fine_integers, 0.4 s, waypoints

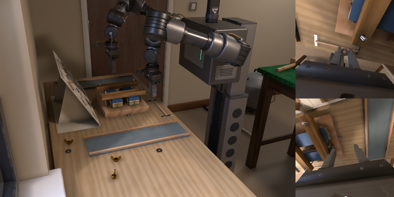R 519 -221 150, 0 0 -100, 5 -100 0, 56. L 356 12 80, -7 -1 -100, 8 -100 1, 23. Base. Camera 817 1257 661, -30 -86 -42, -95 32 2
51928,-22089,15030,-31378,-857,11,5613,35649,1229,7971,31290,1316,-1035,2253,0,0,0

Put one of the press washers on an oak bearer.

51892,-22125,15043,-31375,-858,-3,5613,38366,-458,13940,31255,2820,4011,11,1,-1,0
